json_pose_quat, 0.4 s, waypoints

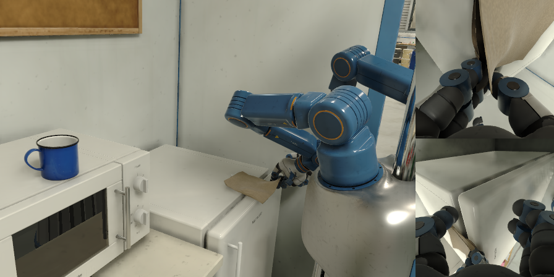R 503 -4 859, 41 56 -72, -58 -45 -68, 65, tips 0 -45 116, 15 43 117, -15 43 117. L 424 109 871, 61 39 -69, 29 70 65, 0, tips 0 7 117, 16 -8 120, -16 -6 119. Camera -715 722 1426, 91 -27 -31, -27 -96 5
{"right": {"position": [0.503, -0.004, 0.859], "rotation": [0.363, -0.848, 0.377, -0.080], "gripper": 0.065, "thumb": [0.000, -0.045, 0.116], "index": [0.015, 0.043, 0.117], "middle": [-0.015, 0.043, 0.117]}, "left": {"position": [0.424, 0.109, 0.871], "rotation": [0.264, 0.251, 0.884, 0.295], "gripper": 0.000, "thumb": [0.000, 0.007, 0.117], "index": [0.016, -0.008, 0.120], "middle": [-0.016, -0.006, 0.119]}}

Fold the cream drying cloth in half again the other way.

{"right": {"middle": [-0.016, 0.044, 0.117]}, "left": {"thumb": [0.000, -0.010, 0.105], "index": [0.015, 0.004, 0.113], "middle": [-0.015, 0.003, 0.114]}}
